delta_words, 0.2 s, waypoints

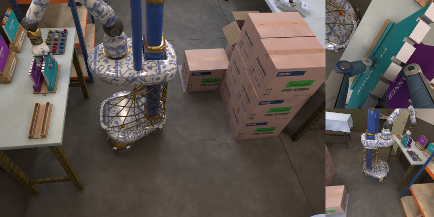R -598 1038 1028, 9 97 -22, -98 5 -18, 6, tips 0 -14 146, 4 8 142, -7 8 143. Base. Camera 1915, 4 80 59, 100 -6 0

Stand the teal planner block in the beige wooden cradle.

R down 2 tipnear 1 close 6t500517491i489488491m513489490 B500500500
